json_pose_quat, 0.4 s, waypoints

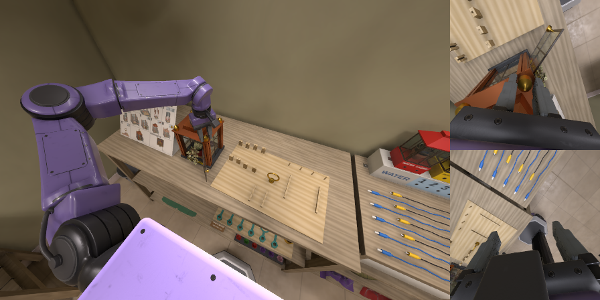R 462 -479 400, 0 0 -100, -71 -71 0, 94. L 501 316 228, 0 0 -100, -80 60 0, 30. Base. Head 26 50. Camera 119 34 694, 58 28 -77, 44 -90 0
{"right": {"position": [0.462, -0.479, 0.400], "rotation": [0.001, 0.924, -0.383, 0.002], "gripper": 0.094}, "left": {"position": [0.501, 0.316, 0.228], "rotation": [0.001, 0.445, -0.896, 0.000], "gripper": 0.030}, "base": [0.000, 0.000, 0.000], "head": [0.455, 0.873]}

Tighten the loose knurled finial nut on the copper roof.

{"left": {"position": [0.501, 0.316, 0.235], "rotation": [0.001, 0.840, -0.542, 0.000]}, "base": [0.000, 0.000, -0.001]}
